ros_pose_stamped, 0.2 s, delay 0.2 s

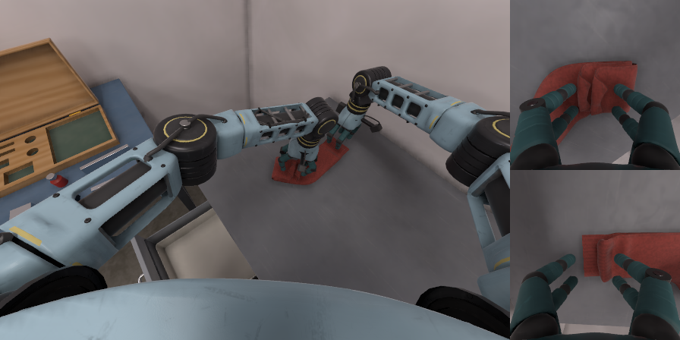R 601 -275 245, 0 0 -100, -70 71 0, 52, tips 18 -34 131, 19 34 131, -19 34 131, -19 -34 131. L 482 -110 236, 2 8 -100, 19 98 9, 51, tips 19 33 131, 19 -34 131, -19 -33 131, -19 34 131. Base. Head 3 58. Camera 123 1 787, 52 3 -85, 5 -100 0
right_pose: {position: {x: 0.6014, y: -0.2747, z: 0.2449}, orientation: {x: -0.380, y: 0.925, z: 0.001, w: 0.001}}
right_gripper: {position: 0.0521}
right_thumb: {thumb_x: 0.0183, thumb_y: -0.0343, thumb_z: 0.1314}
right_index: {index_x: 0.0186, index_y: 0.0340, index_z: 0.1306}
right_middle: {middle_x: -0.0186, middle_y: 0.0341, middle_z: 0.1310}
right_ring: {ring_x: -0.0186, ring_y: -0.0342, ring_z: 0.1309}
left_pose: {position: {x: 0.4816, y: -0.1101, z: 0.2363}, orientation: {x: 0.095, y: 0.995, z: 0.043, w: 0.006}}
left_gripper: {position: 0.0507}
left_thumb: {thumb_x: 0.0186, thumb_y: 0.0333, thumb_z: 0.1309}
left_index: {index_x: 0.0186, index_y: -0.0336, index_z: 0.1309}
left_middle: {middle_x: -0.0186, middle_y: -0.0332, middle_z: 0.1309}
left_ring: {ring_x: -0.0186, ring_y: 0.0335, ring_z: 0.1308}
base: {forward: 0.0000, left: 0.0000, turn_left: 0.000}
head: {pan: 0.050, tilt: 1.019}

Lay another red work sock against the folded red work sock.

right_gripper: {position: 0.0527}
right_thumb: {thumb_x: 0.0183, thumb_y: -0.0348, thumb_z: 0.1313}
right_index: {index_x: 0.0186, index_y: 0.0347, index_z: 0.1307}
right_middle: {middle_x: -0.0186, middle_y: 0.0344, middle_z: 0.1310}
right_ring: {ring_x: -0.0186, ring_y: -0.0343, ring_z: 0.1310}
left_pose: {position: {x: 0.4810, y: -0.1104, z: 0.2666}, orientation: {x: 0.095, y: 0.995, z: 0.011, w: 0.003}}
left_gripper: {position: 0.0500}
left_thumb: {thumb_x: 0.0186, thumb_y: 0.0335, thumb_z: 0.1311}
left_index: {index_x: 0.0186, index_y: -0.0326, index_z: 0.1309}
left_middle: {middle_x: -0.0186, middle_y: -0.0337, middle_z: 0.1309}
left_ring: {ring_x: -0.0186, ring_y: 0.0334, ring_z: 0.1309}
base: {forward: 0.0000, left: -0.0001, turn_left: 0.000}
head: {pan: 0.050, tilt: 1.017}
